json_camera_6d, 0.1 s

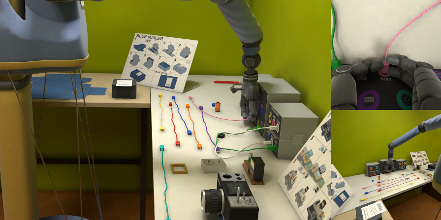R 357 40 1886, 4 92 38, -8 -38 92, 5, tips 0 -16 158, 15 8 161, -15 15 161. Base. Camera 640, 3 -95 -31
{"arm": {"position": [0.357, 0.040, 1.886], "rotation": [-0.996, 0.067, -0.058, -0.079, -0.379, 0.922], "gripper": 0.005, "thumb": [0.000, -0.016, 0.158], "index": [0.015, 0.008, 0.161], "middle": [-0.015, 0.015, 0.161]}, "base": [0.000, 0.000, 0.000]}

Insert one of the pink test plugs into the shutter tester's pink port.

{"arm": {"position": [0.357, 0.039, 1.886], "rotation": [-0.996, 0.068, -0.062, -0.083, -0.380, 0.921], "gripper": 0.000, "thumb": [0.000, 0.009, 0.141], "index": [0.015, -0.014, 0.146], "middle": [-0.015, -0.007, 0.148]}, "base": [0.000, 0.000, 0.000]}
